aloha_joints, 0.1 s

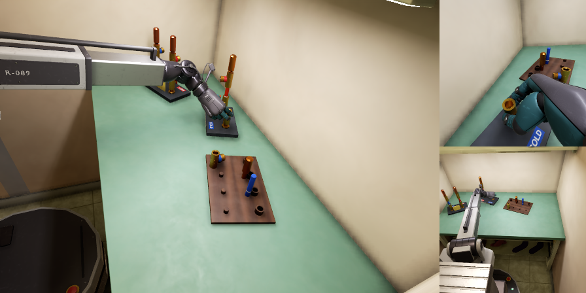R joints -11 81 200 -51 -55 136, 865 27 84, 70 7 -71, 4 -100 -6, 19, tips 16 27 122, 24 60 122, 6 62 123, -8 28 64, -17 31 56. Torso joints 633. Base. Camera 422 -683 605, 40 66 -64, 90 -41 15
[-0.184, 1.406, 0.200, -0.889, -0.966, 2.369, 0.20, 0.016, 0.027, 0.122, 0.024, 0.060, 0.122, 0.006, 0.062, 0.123, -0.008, 0.028, 0.064, -0.017, 0.031, 0.056, 0.633, 0.000, 0.000, 0.000]

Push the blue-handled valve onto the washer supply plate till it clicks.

[-0.185, 1.409, 0.200, -0.887, -0.969, 2.370, 0.04, 0.018, 0.049, 0.115, 0.022, 0.050, 0.120, 0.006, 0.052, 0.119, -0.008, 0.029, 0.064, -0.016, 0.031, 0.058, 0.634, 0.000, 0.000, 0.000]
